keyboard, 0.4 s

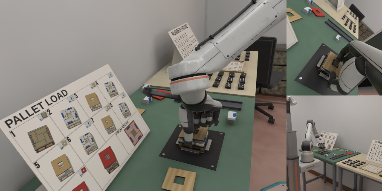R 124 436 584, 0 100 -1, 44 1 90, 10, tips 25 43 155, 25 85 157, 9 64 89, -14 60 80, -31 60 72. Base. Camera 483, -4 42 91, 100 9 0

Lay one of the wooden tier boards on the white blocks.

> f8 w1 x10
